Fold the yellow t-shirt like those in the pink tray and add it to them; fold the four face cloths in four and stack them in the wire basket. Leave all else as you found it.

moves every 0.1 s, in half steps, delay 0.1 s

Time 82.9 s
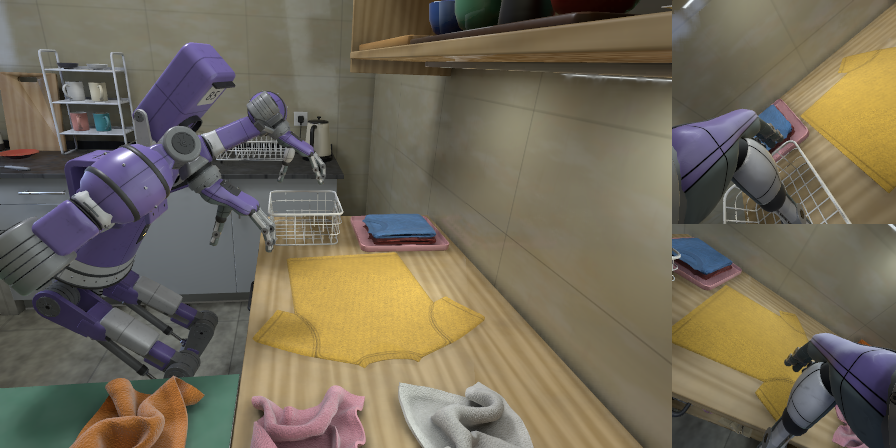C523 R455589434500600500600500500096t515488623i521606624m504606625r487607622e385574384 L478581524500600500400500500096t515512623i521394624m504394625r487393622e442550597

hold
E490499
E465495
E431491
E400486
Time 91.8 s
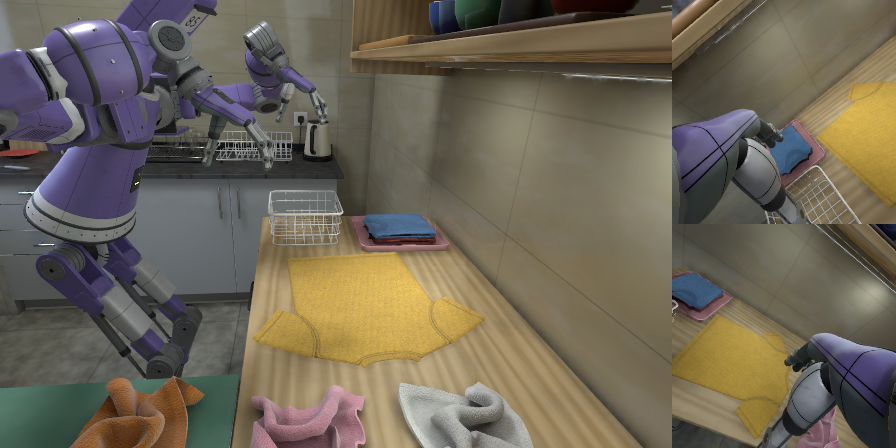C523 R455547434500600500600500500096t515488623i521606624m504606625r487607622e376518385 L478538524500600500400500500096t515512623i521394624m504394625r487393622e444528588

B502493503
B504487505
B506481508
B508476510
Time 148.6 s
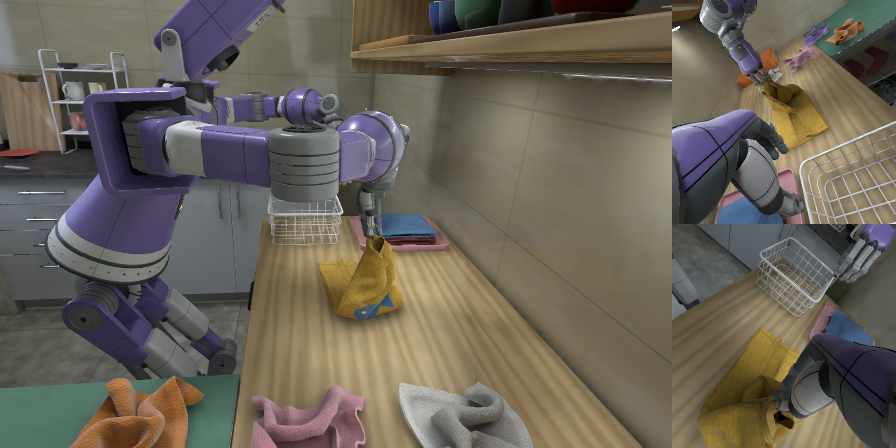C523 R522589451506595471482530594000t512540624i518547624m504549626r487547622e491533379 L504582536500600500471500596057t515489625i521418625m504417625r488417622e433538590

R504494482506500502500
R506492470508500502500e482498474
R508492464510500502500e476498466
R510494456514500502500
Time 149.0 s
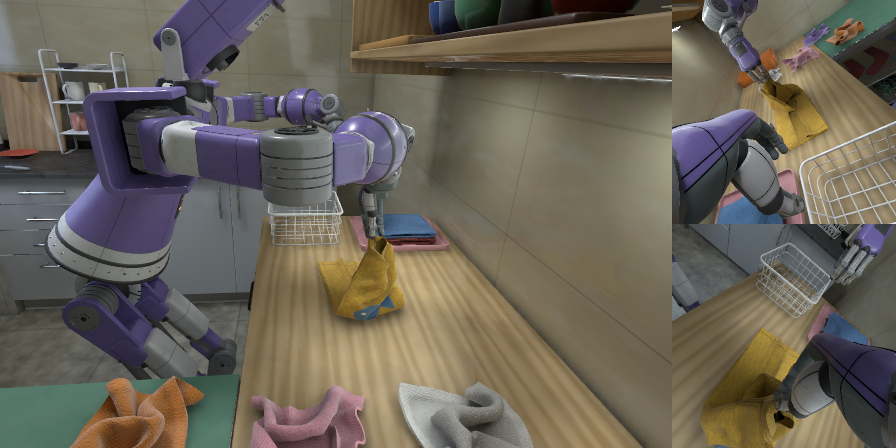C523 R523587447505597475482525595000t512540624i518547624m504549626r487547622e489533375 L504582536500600500471501596057t515489625i521418625m504417625r488417622e433538590

R510496448516500504500
R512494440518500504500
R514498434520500504500
R514506432520500504500
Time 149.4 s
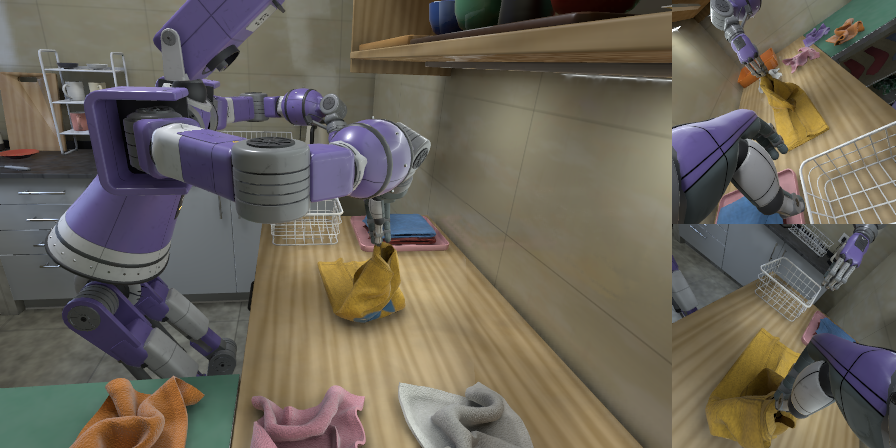C523 R525586436503599488481512597000t512540624i518547624m504549626r487547622e482535367 L504582536500600500471501596057t515489625i521418625m504417625r488417622e433538590

R514512432518500504500
R514518434516500504500
R514524436516500504500e478510482
R514528436518500504500e482510486
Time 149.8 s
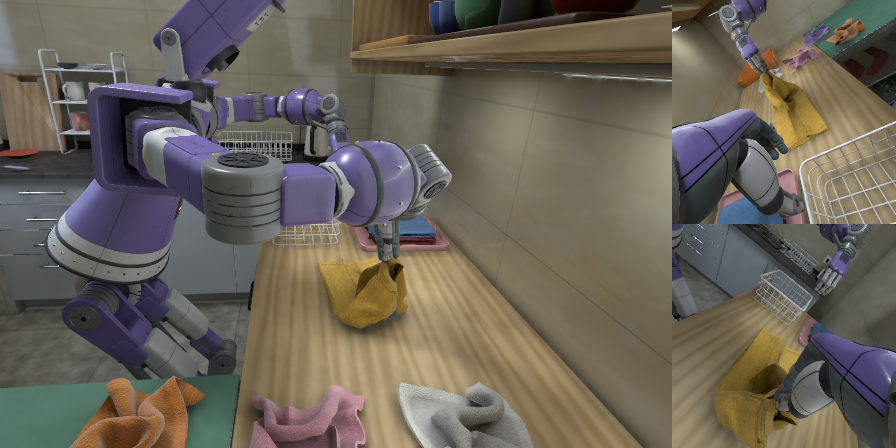C523 R528589422500600502481498598000t512540624i518547624m504549626r487547622e475539360 L504582536500600500471501596057t515489625i521418625m504417625r488417622e433538590

R512530440518500504500
R512536442516500504500
R512542444512500502500
R512546448512500502500
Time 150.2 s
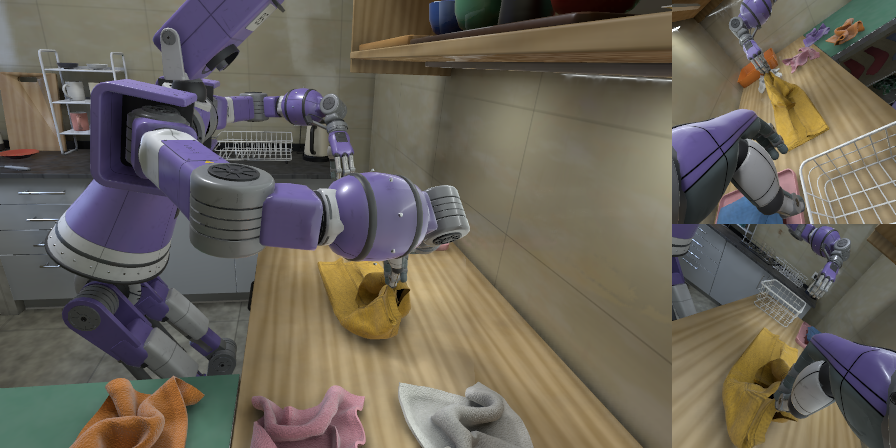C523 R530596409497599514481485597000t512540624i518547624m504549626r487547622e471542357 L504582536500600500471500596057t515489625i521418625m504417625r488417622e433538590

R510550452512500502500
R508552454514500502500
R508554458514500502500
R508556462512500502500
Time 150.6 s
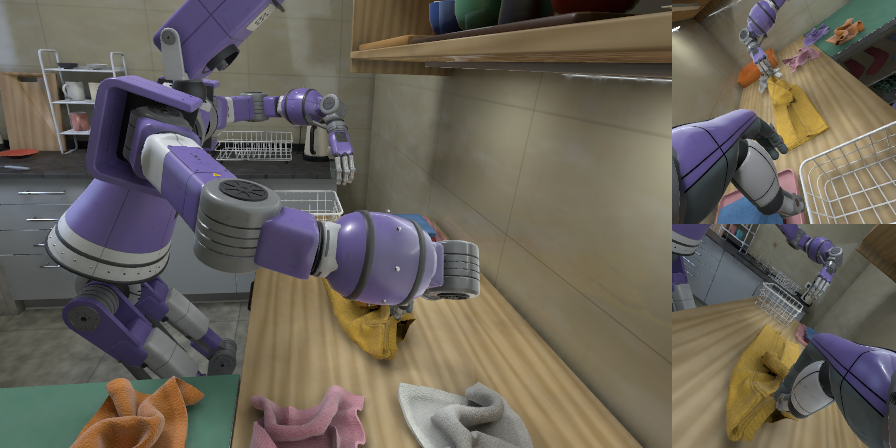C523 R532607399496597524482475595000t512540624i518547624m504549626r487547622e472548359 L504582536500600500471500596057t515489625i521418625m504417625r488417622e433538590

R506558464510500502500
R506554470510500502500
R504550476508500502500
R504542484
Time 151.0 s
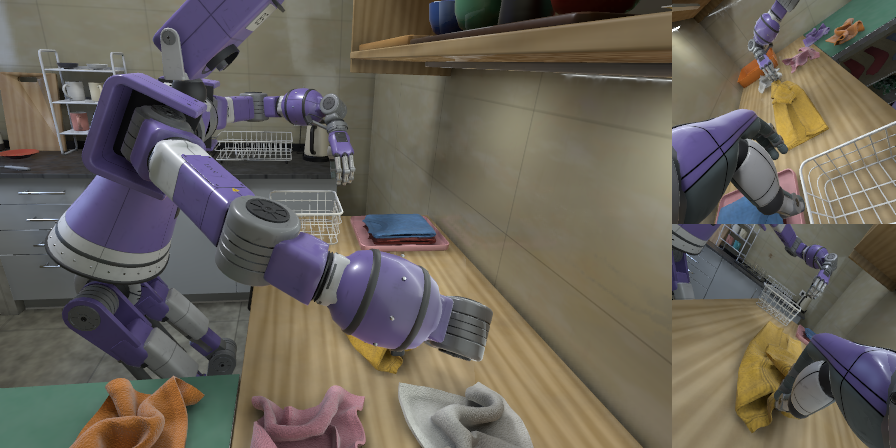C523 R533619393494594533482467593000t512540624i518547624m504549626r487547622e477556365 L504582536500600500471500596057t515489625i521418625m504417625r488417622e433538590

R502538488
R502530490500500500500
R502524494
R502512498
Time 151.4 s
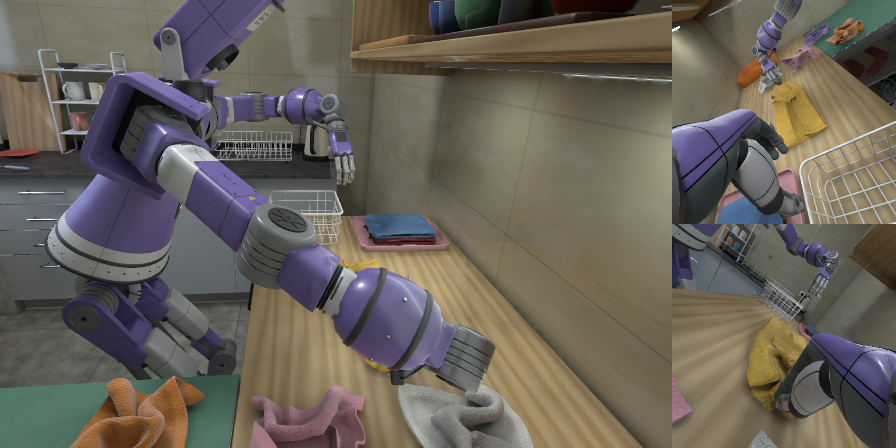C523 R534626390494594534482465592000t512540624i518547624m504549626r487547622e482562373 L504582536500600500471500596057t515489625i521418625m504417625r488417622e433538590

hold
hold
hold
hold
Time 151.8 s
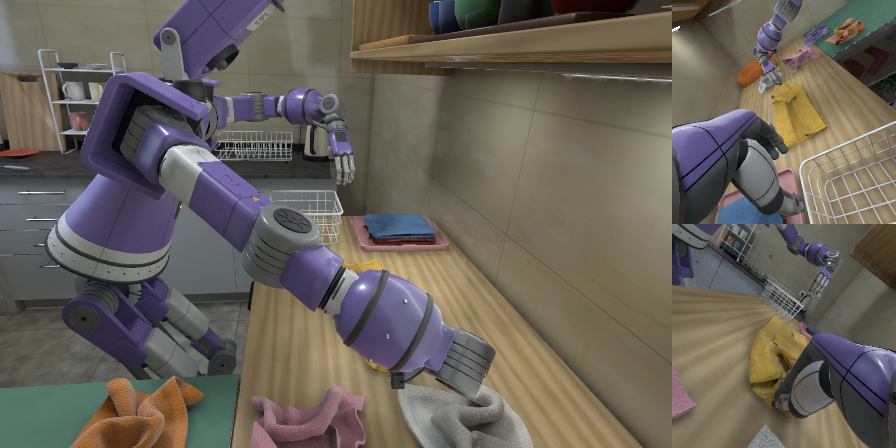C523 R534627390494594534482466592000t512540624i518547624m504549626r487547622e483563376 L504582536500600500471500596057t515489625i521418625m504417625r488417622e433538590

hold
hold
hold
R500500500498500500500t505519492i502490495m500493496r500501500
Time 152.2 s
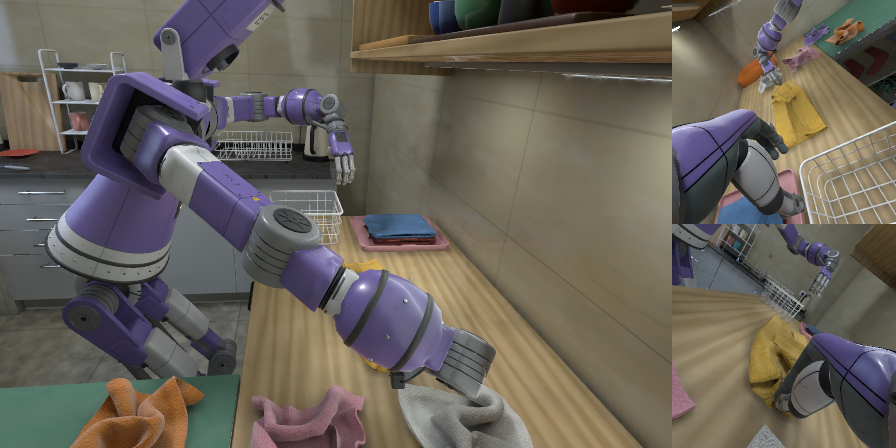C523 R534627390494594534482466592000t512540624i518547624m504549626r487547622e483563376 L504582536500600500471500596057t515489625i521418625m504417625r488417622e433538590

R500500502494500498500t504507496i503500499m500503498r499509501
R500498502490500498500t503490500i502516502m500513500r499521502
R498498502488500498500t503481501i501521502m500524501r499521500
R498498504486500498500t502481502i501520501m500518500r501514499
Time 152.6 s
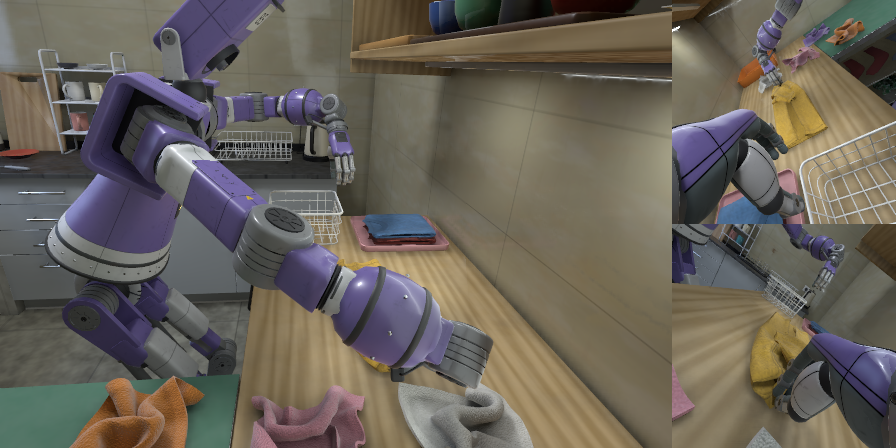C523 R534627390494596529482471594004t514537623i521555625m504557626r486562623e481561372 L504582536500600500471500596057t515489625i521418625m504417625r488417622e433538590

R500496504486500498500t500490501i500512500r501507499
R500496504488500498500
R498498504488500496500t500499500
R498498504488500496500
